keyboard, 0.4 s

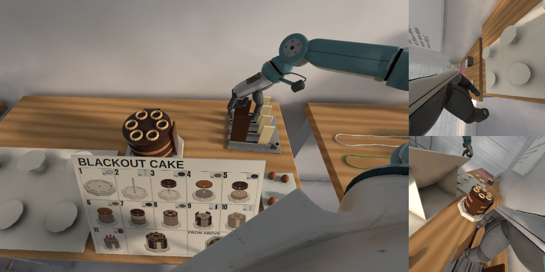R 117 451 431, -2 98 -17, -99 0 11, 33, tips 15 13 124, 16 78 126, 6 44 66. L -576 433 96, -34 87 -36, 72 -1 -70, 21, tips 15 -22 124, 16 -72 126, 6 -43 74. Base. Head -31 52. Camera 1485, 0 79 61, 100 0 0

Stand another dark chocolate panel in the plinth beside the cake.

R> a58 r10 s67 q2 x15 middle 0 1 -3
